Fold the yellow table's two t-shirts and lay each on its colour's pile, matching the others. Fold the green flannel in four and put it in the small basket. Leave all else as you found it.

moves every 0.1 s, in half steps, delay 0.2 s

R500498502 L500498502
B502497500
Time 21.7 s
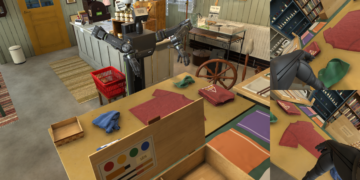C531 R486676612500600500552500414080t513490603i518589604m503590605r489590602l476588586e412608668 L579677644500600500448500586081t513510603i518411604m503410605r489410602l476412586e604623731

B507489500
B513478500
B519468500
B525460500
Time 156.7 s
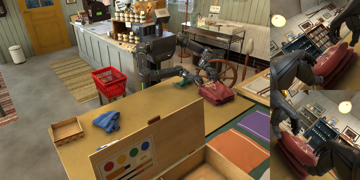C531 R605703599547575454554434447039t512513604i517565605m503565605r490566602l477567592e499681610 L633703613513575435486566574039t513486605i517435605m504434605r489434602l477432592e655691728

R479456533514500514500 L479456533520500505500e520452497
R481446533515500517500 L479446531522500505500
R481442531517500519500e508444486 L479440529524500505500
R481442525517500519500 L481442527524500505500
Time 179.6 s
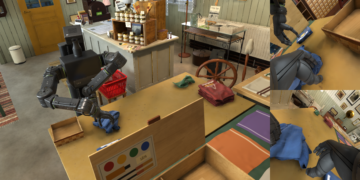C531 R436700495500600500589499545048t512509604i518570605m503570605r490570602l477572592e350659513 L411719528500600499453501588031t513483604i517439606m503439605r490440602l477437592e457632577

L504504498t500496500i500507500m500505500r500506500l500505500
L504504498t500495500i500507500m500505500r500506500l500505500
L502504498t500495500i500507499m500505500r500506500l500505500
L502506498t500495500i500508499m500505500r500506499l500505500
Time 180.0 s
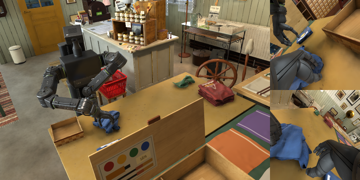C531 R436700495500600500589499545048t512509604i518570605m503570605r490570602l477572592e350659513 L412719527500600499453501588020t513478605i517445606m503445605r490448603l477443592e457633577

L502504498t500495500m500505500r500506499l500505500
L502504498t500495500i500505500m500505500r500506500l500505500
L504504498t500495500i500505500m500505500r500505500l500506500
L504504498t500494500i500505500m500505500r500505500l500506500
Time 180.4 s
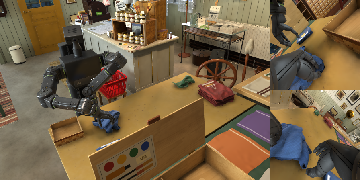C531 R436700495500600500589499545048t512509604i518570605m503570605r490570602l477572592e350659513 L413719526500600500453501588009t513473605i517452605m503451605r490454602l477448592e457633577

Lt500494499i500505499m500505500r500504500l500506500
Lt499493499i500505498m501505500l500506500
Lt499495499m501505500
Lt500488496i500505498m500502499
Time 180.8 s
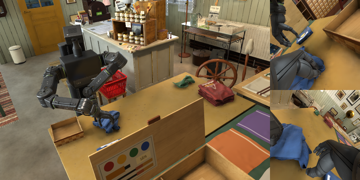C531 R436700495500600500589499545048t512509604i518570605m503570605r490570602l477572592e350659513 L413719525500600500453500588000t513469605i517457606m503458605r489461603l477457592e457633577

Lt503473487i499514494m500506496
Lt505461476i497521489m501509494
Lt507459473i498523487m502510494
hold
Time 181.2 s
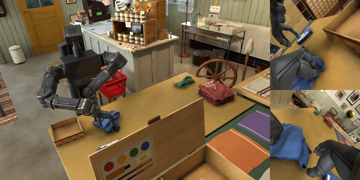C531 R436700495500600500589499545048t512509604i518570605m503570605r490570602l477572592e350659513 L413719525500600500453500588000t511467605i516458605m503460604r489462602l477460592e457633577

Lt508466476
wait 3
L498496504
L494488504
L492478504
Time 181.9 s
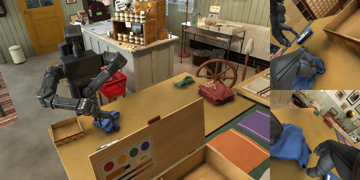C531 R436700495500600500589499545048t512509604i518570605m503570605r490570602l477572592e350659513 L413719526500600500453500588000t511459602i518460605m502460604r489461602l477460592e457633577

L492472506e492482504
L492468506
L492466508
L494462508
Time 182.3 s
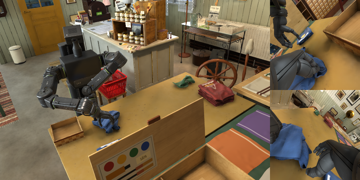C531 R436701494500600501589499545048t512509604i518570605m503570605r490570602l477572592e350659513 L412717526500600500453500588000t510460603i518461604m502460604r489462602l477460592e457631577

L496460508
L498462508
L500464508
L500466508
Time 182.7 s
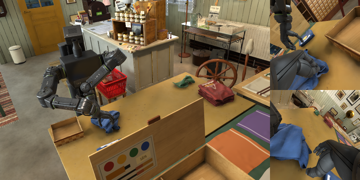C531 R436700494500600500589499545048t512509604i518570605m503570605r490570602l477572592e350659513 L411710527500600500453500588000t511460603i518461604m502459605r489462602l477460592e457627579

L502468508e502478512
L502470508
L502474508
L502484506
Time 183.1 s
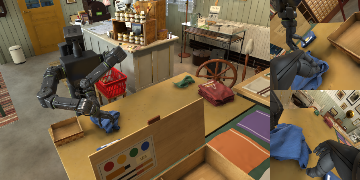C531 R436700494500600500589499545048t512509604i518570605m503570605r490570602l477572592e350659513 L411704528500600500453500588000t510460603i518461604m501458605r489462602l477460592e458623581

L502492504
Lm503512493
hold
hold
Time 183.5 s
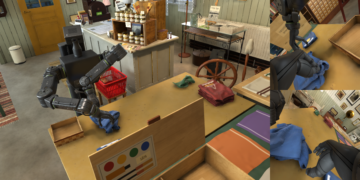C531 R436700495500600500589499545048t512509604i518570605m503570605r490570602l477572592e350659513 L411701528500600500453500588000t510460603i518461604m501458606r489462602l477460592e458621583

hold
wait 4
R492494502500502498500 L504486504498502500500
R484490499500504494500 L508474504496504498500
R476486497502506492500 L512464506496506498500
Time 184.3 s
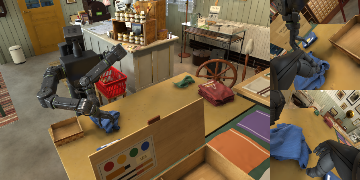C531 R436700494500600500589499545048t512509604i518570605m503570605r490570602l477572592e350659513 L411701528500600500453500588000t511460603i518461604m503458606r489462602l477460592e458621583

R474484497504506490500 L512462506494506498500
R472484497504508490500 L514460506494508498500
R472484497504508490500 L516458507494508498500
R472482497504508490500 L518456507496508498500
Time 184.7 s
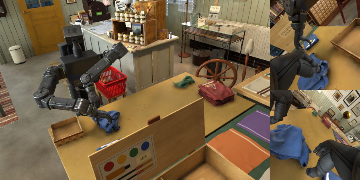C531 R433698494505600501590495542048t512509604i518570605m503570605r490570602l477572592e344659512 L413695529501600498456503590000t511460603i518461604m503458606r489462602l477460592e461618586

R470480497504508490500 L520454507496508498500e519478533
R468480497504510490500 L522452507494510498500e521476537
R466478497504510488500 L524450507494510498500
R466476499504510488500 L526450509492510498500
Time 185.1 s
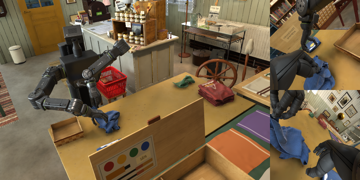C531 R428696493511599504592488538048t512509604i518570605m503570605r490570602l477572592e336660512 L416688530502600495460506592000t511460603i518461604m503458606r489462602l477460592e464614591

R466476499504510488500 L528450511492510498500
R466476499504508488500 L532448511492512498500
R466474499504508488500e454496506 L534448511492514498500
R464472501504508488500 L534448511492514498500
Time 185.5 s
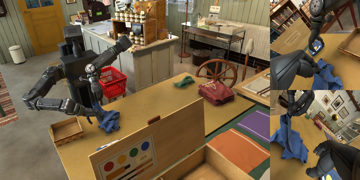C531 R422692492519598505593481531048t512509604i518570605m503570605r490570602l477572592e327661512 L420679530503599490466511594000t510460603i518461604m503458606r489462602l477460592e469611599

R464472501502510490500 L536450511490514498500
R466472501502510490500 L536450511490514498500e532496553
R468474501502508490500 L538452513490512498500
R470474501502508490500 L538454513492512498500
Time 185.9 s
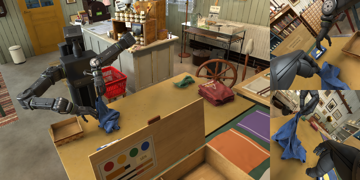C531 R416687492526596506593473526048t512509604i518570605m503570605r490570602l477572592e318660514 L426670532503599484475516595000t510460603i518461604m503457606r489462602l477460592e476609608

R470474501502508490500 L538456511492512498500
R472476501502508490500 L538460511492512498500
R474476503502506490500 L538462511492510498500
R476478503502506492500 L536464511494510498500
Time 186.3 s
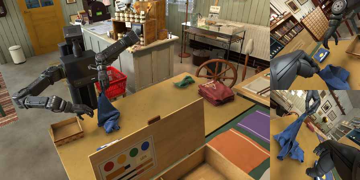C531 R411682491533594506592467520048t512509604i518570605m503570605r490570602l477572592e311660516 L433662533503598479483521596000t510460603i518461604m503457606r489462602l477460592e481610618

R476478503502506492500 L534466511494510500500
R478480503502506492500 L532470511494510500500
R480480503502506492500 L532472511494508500500
R482480503502506494500 L532472509494508498500e513508532
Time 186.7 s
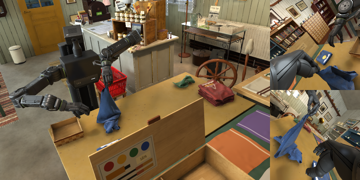C531 R406678492538592505591462516048t512509604i518570605m503570605r490570602l477572592e305660518 L439655535502597475489525596000t510460603i518461604m503457606r489462602l477460592e486612626

R484482503502504494500 L528474509494506498500
R488488502 L518482507
R494494502 L510492504498502500500
hold
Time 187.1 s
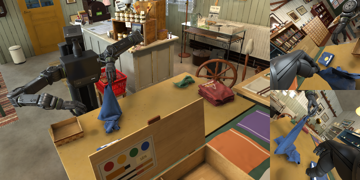C531 R403675492542591505590458512048t512509604i518570605m503570605r490570602l477572592e301659520 L445650536502596471495529596000t510460602i518461604m503457606r489462602l477460592e489614632

L500500502
hold
hold
hold
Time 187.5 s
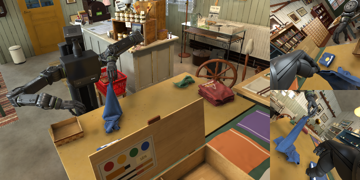C531 R402675492543590505589457511048t512509604i518570605m503570605r490570602l477572592e300659520 L446649536501595470495530595000t510460602i518461604m503457606r489462602l477460592e489614633

hold
L498498504
hold
hold
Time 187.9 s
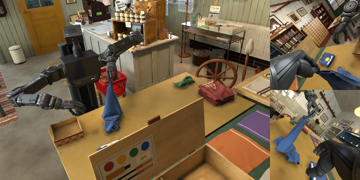C531 R402674492543590505589457512048t512509604i518570605m503570605r490570602l477572592e300659520 L446649536501595470495530595000t510460602i518461604m503457606r489462602l477460592e489614633

hold
hold
L500500502
hold
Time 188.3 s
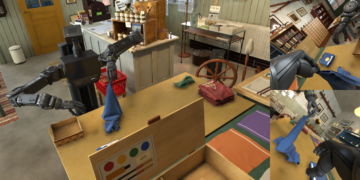C531 R402674492543590505589457512048t512509604i518570605m503570605r490570602l477572592e300659520 L446649536501595470495530595000t510460602i518461604m503457606r489462602l477460592e489614633

hold
R504500510500508504500t500498500i500502500m500502500r500502500l500502500 L508506510
R507502520500514506500 L515514517500498500500
R511502526500518508500t500498500i500502500 L523520523500496500500
R511502530500518508500 L525522525500496500500
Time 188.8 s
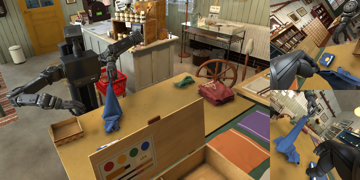C531 R402675492543590505590457511048t512509604i518570605m503570605r490570602l477572592e300659520 L446650536501595470495530595000t510460602i518461604m503457606r489462602l477460592e490615633

R513504530500520508500 L525526525500496500500
R513504530502522508500 L525528525500494500500
R515506533502524510500 L527530527500494500500
R515508535502524512500 L529532529500494500500
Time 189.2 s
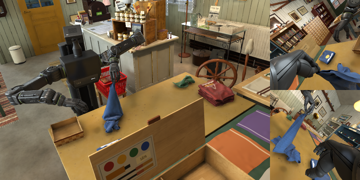C531 R404675496539592501592461501052t512507604i518572605m503572605r490572602l477574592e298657521 L450653540502595470494530595000t510460602i518461604m503457606r489462602l477460592e492618637

R517508537500526512500 L529536531500494500500
R519510539500526512500e518478493 L531538531500494500500e511528532
R519512541502528512500 L531540531500494500500
R519512541502530512500 L531542533500494500500
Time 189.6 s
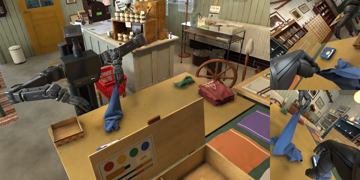C531 R407677502531595496594468485052t512507604i518572605m503572605r490572602l477574592e299654520 L456660545503595470490530595000t510460602i518461604m503457606r489462602l477460592e495624643

R521514541504530512500 L531544533502494500500
R521514541506530512500 L531546531504494500500
R521516541508528512500 L529548531506494500500
R521518541508528510500 L529548531506494500500
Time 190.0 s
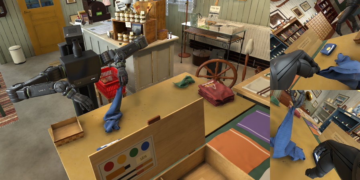C531 R410679508524597492592475471052t512507604i518572605m503572605r490572602l477574592e304651518 L461666549504595470486530594000t510460602i518461604m503457606r489462602l477460592e497630649

R521518539506528510500 L527548529506494500500
R521520537506526510500 L525548527506494500500
R521520535508524510500 L523544527506496500500
R519520535508524510500e560480490 L521544525506496502500
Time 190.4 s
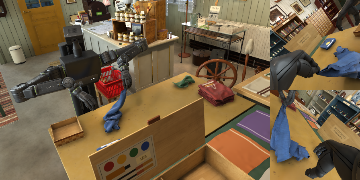C531 R414683516515599493586484452052t512507604i518572605m503572605r490572602l477574592e313650515 L467676555505596474482527595000t510460602i518461604m503457606r489462602l477460592e499637655

R517518533506522510500e556466494 L519542523504496502500
R515518531504520510500e556460498 L517540523504496500500
R515518529504520508500e554466500 L517538521504496500500
R515518527506518508500e554472502 L515536519504496500500
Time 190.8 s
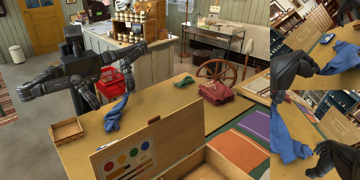C531 R418687522507600496579492439052t512507604i518572605m503572605r490572602l477574592e324646513 L471685560504597477480523595000t510460602i518461604m503457606r489462602l477460592e499642660

R513516524506518506500e552478504 L513536518504496500500
R511516522504516506500e546482504 L511532516504496500500
R507510516502510504500e532488503 L508520512
hold
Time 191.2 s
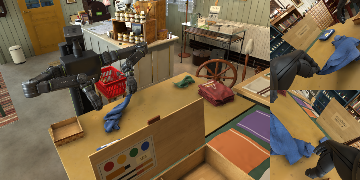C531 R421691526502600498571498430052t512507604i518572605m503572605r490572602l477574592e333641513 L475692563505598479477521595000t510460602i518461604m503457606r489462602l477460592e499646663

hold
hold
hold
hold
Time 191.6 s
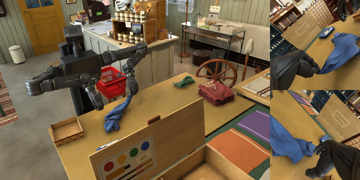C531 R422692528500600499568499426052t512507604i518572605m503572605r490572602l477574592e337639513 L476695565505598481476520595000t510460602i518461604m503457606r489462602l477460592e499648664

R498500500 L498498500
R496500500 L498498498
hold
hold
hold
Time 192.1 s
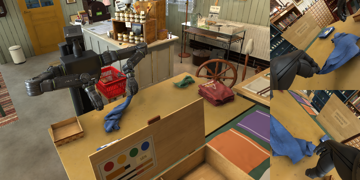C531 R422692528500600499568499427052t512507604i518572605m503572605r490572602l477574592e337639513 L476694564505598481476520595000t510460602i518461604m503457606r489462602l477460592e499648664

R504506504498504498500
R508514508494506496500e518494501
R512520510492506494500e530490505
R512522512490508492500e530488505
R512524512488508490500e536488507
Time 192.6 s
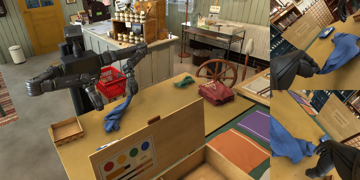C531 R422693529501600498567498425052t512507604i518572605m503572605r490572602l477574592e338639513 L476694564505598481476520595000t510460602i518461604m503457606r489462602l477460592e499647664

R512528514486510488500e540486507
R514532514486510488500e550482512
R512534514486510488500e554484514
R512536512486510490500e557486516
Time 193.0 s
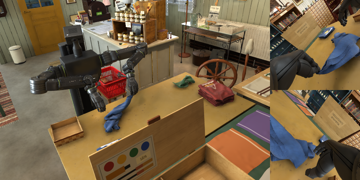C531 R425698530506599491562489423052t512507604i518572605m503572605r490572602l477574592e344637514 L476694564505598481476520595000t510460602i518461604m503457606r489462602l477460592e499647664

R510538510486510490500e563484522
R508538508488508492500e561484524
R506536508490506494500e553484522
R504536506494504496500e549494522
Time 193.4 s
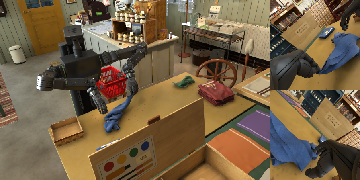C531 R427704532511598483557480420052t512507604i518572605m503572605r490572602l477574592e355634517 L476694564505598481476520595000t510460602i518461604m503457606r489462602l477460592e499647664

R504534506e538502515
R504532504496502498500e532512509
R502530504e526514507
R500528502496500498500e524512507
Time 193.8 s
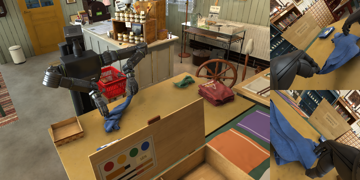C531 R429710533514596477553473420052t512507604i518572605m503572605r490572602l477574592e363632521 L476694564505598481476520595000t510460602i518461604m503457606r489462602l477460592e499647664

R500526504498500498500e524508509
R498516502
hold
hold
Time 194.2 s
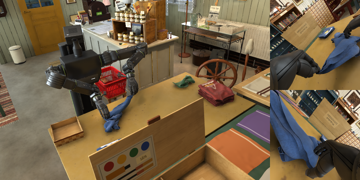C531 R430717533515596475552471420052t512507604i518572605m503572605r490572602l477574592e368634522 L476694564505598481476520595000t510460602i518461604m503457606r489462602l477460592e499647664

Rt501499500
hold
Rt501498500
Rt501500500i500499500m500499500r500499500l500501500
Rt501505500i500495500m500495500r500495500l500496500
R500502498l500496500
R500504496t500506500i500495500m500495500r500495500
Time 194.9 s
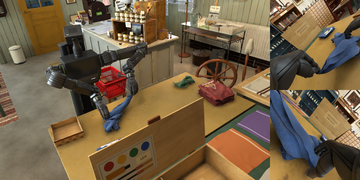C531 R430717534516596475552471420052t512508604i518572605m503572605r490572602l477574592e369634523 L476694564505598481476520595000t510460602i518461604m503457606r489462602l477460592e499647664

R500504496t500505500i500495500m500495500r500495500l500497499
R500504496t500504500i500495500m500495500r500495500l500496500
R500504494t500504500i500495500m500495500r500496500l500496500
R500504494t500504501i500495500m500495500r500495500l500495500
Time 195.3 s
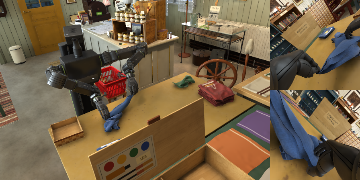C531 R430718533516596475552471420040t512513604i517566605m503566605r490565602l477569592e369635523 L476694564505598481476520595000t510460602i518461604m503457606r489462602l477460592e499647664

R500504494i500495500m500495500
R500504496t500504500i500495500m500495500r500496500l500495500
R500506496t500505500i500495500m500494500r500496500l500495500
R502506494t500505500i500495500m500494500r500496500l500495500
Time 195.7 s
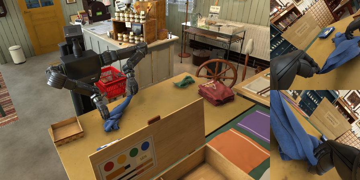C531 R431718533516596475552471420030t513517605i517559605m503559605r490560602l477563592e369635522 L476694564505598481476520595000t510460602i518461604m503457606r489462602l477460592e499647664

Rt500504500i500495500m500494500r500496500l500495500
R500506496t500504500i500495500m500494500r500496500l500495500
R500506496t500504500i500495500m500494500r500496500l500495500
R500506494t500504500i500494500m500494499r500496500l500495500
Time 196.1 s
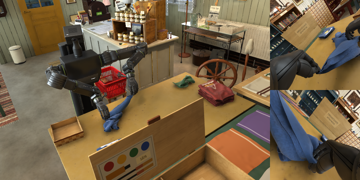C531 R431718532516596475552471420019t512522604i517554605m503553606r490555602l477558592e369635522 L476694564505598481476520595000t510460602i518461604m503457606r489462602l477460592e499647664

Rt500504500i500494500m500493499r500496500l500495500
R500506494t500504500i500494499m500494499r500496500l500494500
Rt500504500i500493499m500494500r500496500l501494500
Rt500505500i500493499m500494500r500496500l501494500
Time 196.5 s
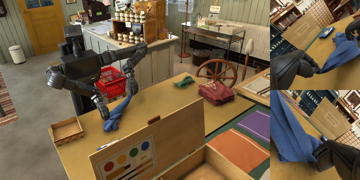C531 R432719532516596475552471420008t512527604i517548606m503547606r490550602l476551592e369636522 L476694564505598481476520595000t510460602i518461604m503457606r489462602l477460592e499647664

R498506498t500504500i500493498m501494499r500496500l500494500
Rt501511497i499492497m501495497r500493500l500495500
R498508498t503528488i498484493m501490494r500493500
Rt506540477i498478488m501486492
